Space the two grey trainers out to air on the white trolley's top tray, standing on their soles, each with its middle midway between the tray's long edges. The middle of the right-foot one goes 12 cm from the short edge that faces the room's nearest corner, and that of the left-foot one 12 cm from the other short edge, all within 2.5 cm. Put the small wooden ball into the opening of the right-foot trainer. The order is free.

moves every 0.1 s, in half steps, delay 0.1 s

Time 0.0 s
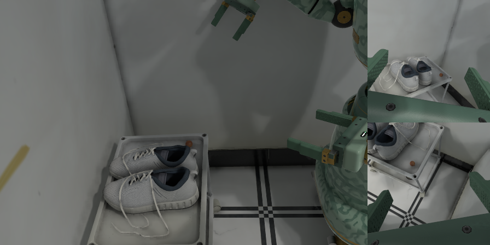C536 R518638560438573471447489584110e613629552 L547628409424508565565504576110e653594388

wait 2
L492504499502496500500
L480514497506490499500
L467524494508484499500e483524507
L455534492511478498500e474530508
L445546492513474494500e467540514
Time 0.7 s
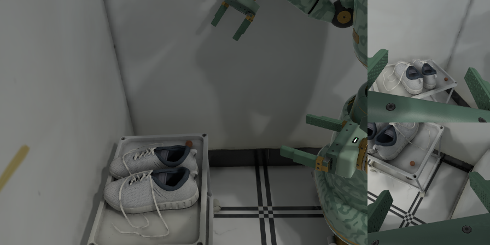C536 R518638560438573471447489584110e613629552 L542632408419505559559500581110e651598389

L434558496518472491500e458550521
L422572505519470487500e447554523
L416586516520468481500e438556528
L412598529519470475500e427554532
L410604547518474469500e419552534
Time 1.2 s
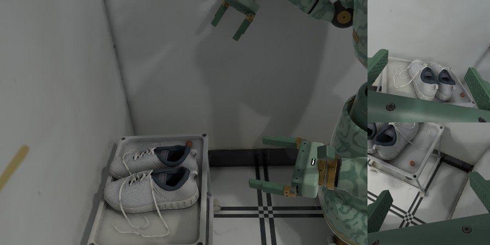C536 R518638560438573471447489584110e613629552 L519654412406509534531478592110e634614397

L409608567515478462500e409546535
L412610586512484457500e398538537
L417606603506492454500e388528537
L426596611500498451500
L438582609493504450500
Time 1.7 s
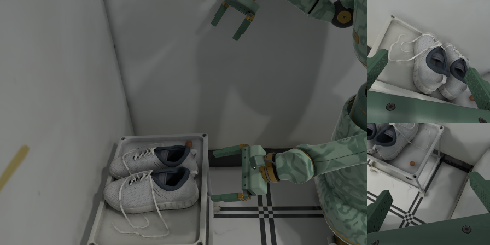C536 R518639560438573471447489584110e613629552 L497683436412541524508463592110e606624408

R502498500 L447568602486508451500e382494536
L457552584479512456500e386484535
L462536566475514459500
L468520545470514462500
L470506523467512466500e406460528
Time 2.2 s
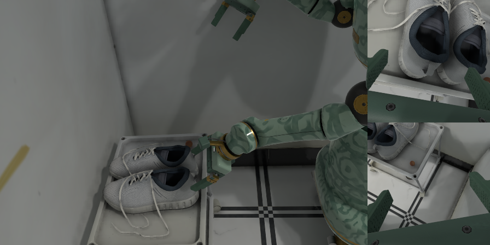C536 R518638560438573471447489584110e613629552 L485696457437575519506480598110e577619420

L473494505468510472500e417456524
L473484491470508476500e429456522
L475478483471506481500e439460522
L477476480475504483500e452466518
L481476480480502488500e465472514
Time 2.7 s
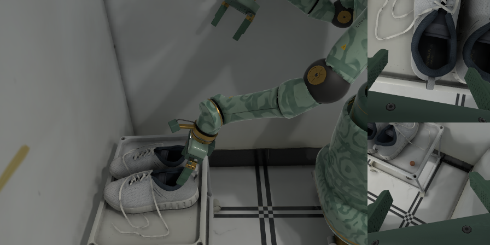C536 R518638560438573471447489584110e613629552 L477692455455589500511506599110e559608426

L487480483485502491500e476478510
L492488488490502496500e484486507
L497494495
hold
hold
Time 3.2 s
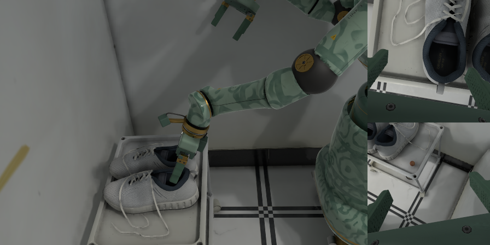C536 R518638560438573471447489584110e613629552 L475689452458590493513513598110e555605427

hold
R500500500
R497502495502496500500
R490506486508488503500
R482512476513480504500e488498500
R474518465519470507500e482498499
R468526452523460510500e478498500
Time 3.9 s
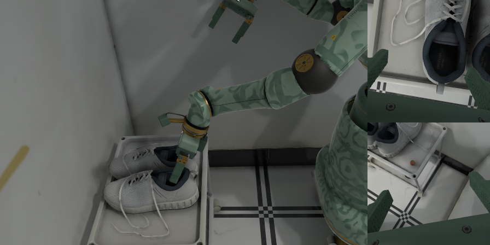C536 R515641557440574470438482577110e611629553 L475689452458590493513513598110e555605427

R467532445529452511500e475496502
R464536437536446514500e473494503
R463544431542438517500e469494503
R466550427545430520500e467494502
R470554426549424521500e465492504
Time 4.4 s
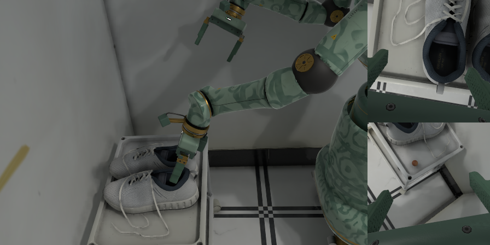C536 R505651540448578466415455527110e603627554 L475689452458590493513513598110e555605427

R476558431553422522500e465490504
R482562438555420522500e465490504
R487566447555418522500e467488504
R491564458555418522500e467488504
R495562469555420520500e469488505
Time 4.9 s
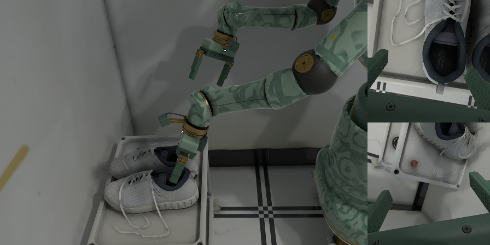C536 R498668524456586472437449441110e593624555 L475689452458590493513513598110e555605427

R497560481552424517500e471488503
R497554493548430515500e475488504
R500548500545436512500e479490504
R501540506539446511500e483492503
R501532508531456508500e485492503
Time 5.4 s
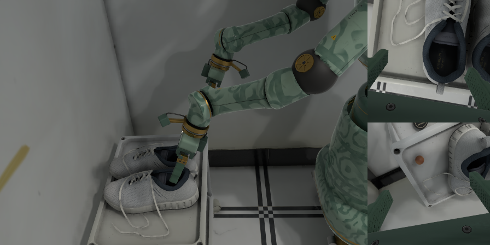C536 R497682521459590485492480402110e587622556 L475689452458590493513513598110e555605427

R501524508523466506500e487494502
R499514506515478505500e494498501
R499504504508490501500
hold
hold
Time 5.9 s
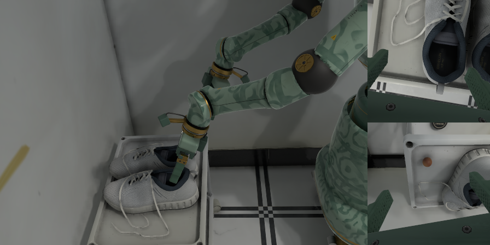C536 R497688523459591492520500402110e584620556 L475689452458590493513513598110e555605427

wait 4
R502498498
hold
hold
hold
L500498500
R500498500
Re502512502 Le500508490
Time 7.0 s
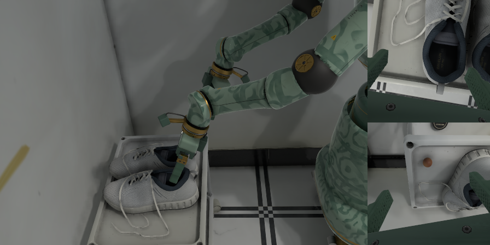C536 R497688523459591491520500402110e584621556 L475689452458590493513513598110e555605427

Re505522505 Le499516482
R500498502e505528507 L500498500e500522478
Re505528505 Le498522475
Re505534505 L502496498e499524473
Re505538505 Le497528473
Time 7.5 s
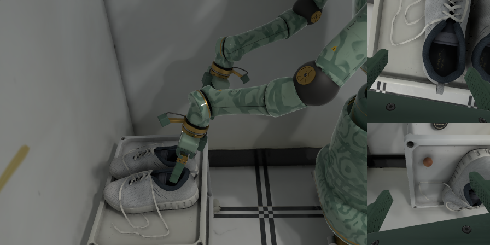C536 R497688523459591491520500402110e585626557 L475689452458590493513513598110e555610422

Re504542503 Le495532473
R500498500e504546501 Le493534472
Re502548500 Le493536472
Re500548498 Le492538474
Re499548496 Le492538476
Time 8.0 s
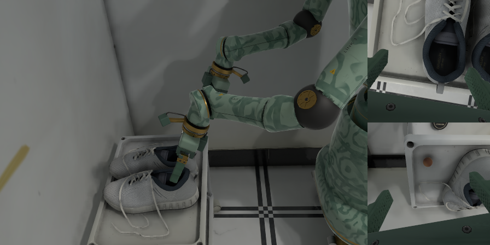C536 R497688523459591491520500402110e586637558 L475689452458590493513513598110e554618414

Re499548494 Le490538476
Re497548491 L500498500e490536478
R500498500e498548489 Le487536479
Re496548489 Le487536481
Re494546487 Le487536483
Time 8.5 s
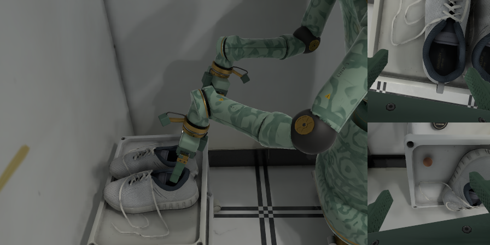C536 R497688523459591491520500402110e586651556 L475689452458590493513513598110e552629408

Re493544484 Le487536483
Re493544483 L502500498e486536485
R500500500e491544480 Le486536487
R500500500e492542478 Le484536489
Re490540476 Le484534489
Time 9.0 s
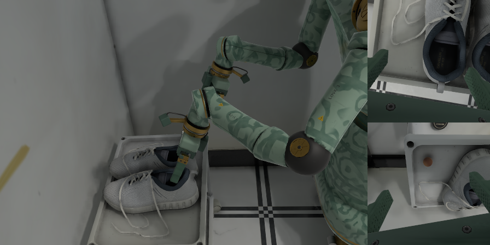C536 R497688523459591491520500402110e584663552 L475689452458590493513513598110e548639403

R500500500e490540474 L500500500e481534491
Re490534476 Le483530493
R500502500e493526481 L500500500e487524496
Re495518485 Le490518498
Re496514489 Le492514499
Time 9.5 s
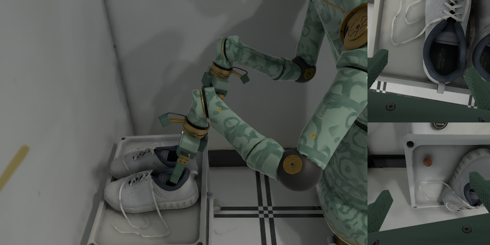C536 R497688523459591491520500402110e581673545 L475689452458590494513513598110e544648400

L500502500
Re497508493 Le494506499
L502500500
L502502500500500498500
hold
